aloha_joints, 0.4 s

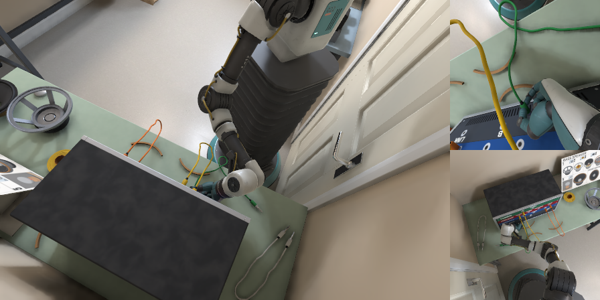R joints 0 30 89 -1 -104 -68, 263 -545 869, -42 -85 -33, 13 30 -94, 2, tips 19 34 107, 19 57 107, 7 46 62, -10 43 56, -22 42 51. Torso joints 427. Base. Camera 472 -624 1632, -35 31 -88, 47 88 12
[0.003, 0.519, 1.560, -0.019, -1.814, -1.193, 0.03, 0.019, 0.034, 0.107, 0.019, 0.057, 0.107, 0.007, 0.046, 0.062, -0.010, 0.043, 0.056, -0.022, 0.042, 0.051, 0.427, 0.000, 0.000, 0.000]

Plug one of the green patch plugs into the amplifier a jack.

[-0.153, 0.515, 1.715, -0.131, -1.629, -1.247, 0.00, 0.018, 0.046, 0.100, 0.020, 0.047, 0.101, 0.007, 0.045, 0.062, -0.010, 0.044, 0.056, -0.022, 0.042, 0.051, 0.427, 0.000, 0.000, 0.000]
